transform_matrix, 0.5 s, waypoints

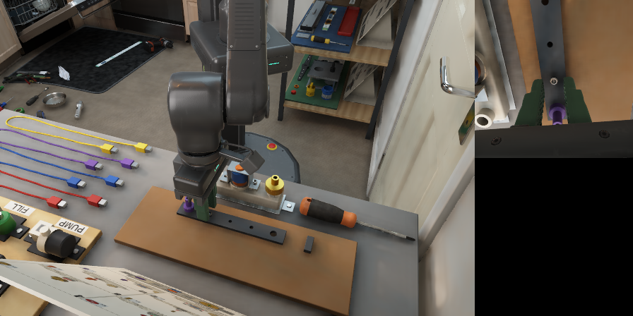R 652 -285 38, 0 0 -100, 77 -64 0, 21. Camera 1055 -367 527, -70 24 -67, 33 94 0
matrix: 0.640 0.769 0.002 0.652 0.769 -0.640 0.002 -0.285 0.003 0.000 -1.000 0.038; gripper: 0.021

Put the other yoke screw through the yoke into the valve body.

matrix: 0.640 0.769 0.003 0.652 0.769 -0.640 0.002 -0.285 0.003 0.002 -1.000 0.033; gripper: 0.006
